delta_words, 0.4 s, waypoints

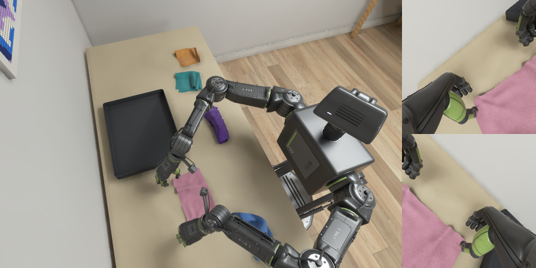R -123 1006 382, 12 99 0, -85 10 -52, 38, tips 15 20 124, 21 73 125, 4 73 125, -13 74 122, -28 76 110. L -32 1004 178, 7 99 8, 95 -9 29, 37, tips 15 -21 124, 21 -73 125, 4 -73 125, -13 -73 122, -28 -75 110. Base. Camera 1835, 0 85 52, 100 0 0

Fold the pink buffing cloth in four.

R up 35 away 10 tipnear 2 cw 1 tipleft 3 open 2t500499500i500501500m500501500r500501500l500501499 L left 1 up 25 away 1 tipnear 1 cw 5 tipleft 3 open 9t500505500i500496500m500496500r500496500l500495500 B500500500
